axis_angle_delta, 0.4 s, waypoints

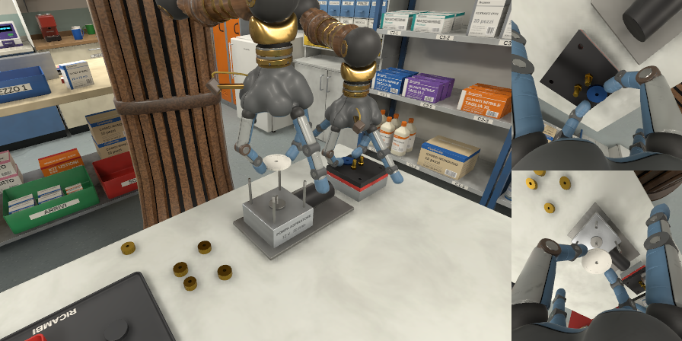R 533 231 176, 0 0 -100, -40 92 0, 53, tips 0 -37 178, 122 0 175, 0 36 178, -121 0 175. L 396 460 57, 0 0 -100, 40 -92 0, 41, tips 0 30 163, 144 0 159, 0 -31 163, -145 0 159. Camera 1040 97 472, -84 15 -52, 21 98 -5

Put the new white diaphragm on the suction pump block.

right position: 0.1 0.0 -4.3; gripper: 3.8; thumb: 0.0 1.0 -0.4; index: 0.6 0.0 -0.4; middle: 0.0 -1.3 -0.5; ring: 0.0 0.0 0.0
left position: 0.0 0.0 0.0; gripper: 4.1; thumb: 0.0 -0.1 0.0; index: 0.2 0.0 -0.2; middle: 0.0 0.0 0.0; ring: -0.1 0.0 -0.1
